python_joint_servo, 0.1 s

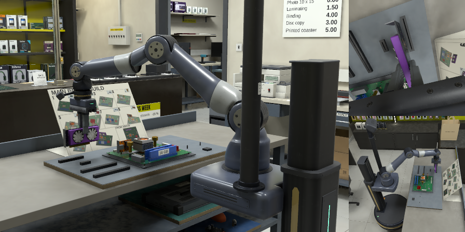R joints -23 60 39 0 81 112, 642 243 130, 0 0 -100, 100 0 0, 15. Torso joints 533. Base. Camera -766 1138 469, 71 -69 -17, -70 -72 0
arm.servo_j([-0.394, 1.050, 0.672, 0.000, 1.417, 1.960])
arm.gripper.move(0.015)
torso.move(0.533)
base.move(0.000, 0.000, 0.000)

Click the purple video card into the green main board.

arm.servo_j([-0.331, 0.956, 0.847, 0.000, 1.337, 1.898])
arm.gripper.move(0.005)
